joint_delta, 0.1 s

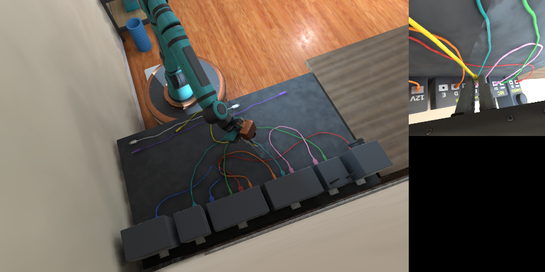R joints -31 -2 120 57 29 -74, 600 423 76, 35 68 -64, -88 47 1, 8. Camera 1003 342 1133, -38 -11 -92, -3 99 -11

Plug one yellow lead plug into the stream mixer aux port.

R533508493439431610492
